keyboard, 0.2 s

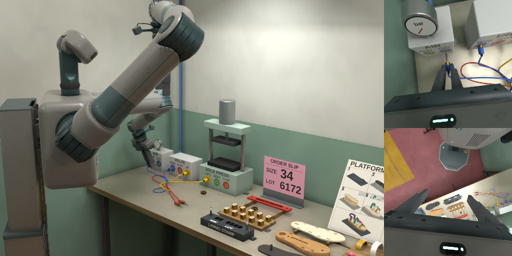R -100 229 1514, 0 100 0, -25 0 97, 128. L -225 777 2360, 26 92 28, 72 0 -69, 14. Base. Camera 832, 0 23 97, 100 0 0

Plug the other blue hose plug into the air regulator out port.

L> d7 w7 x14
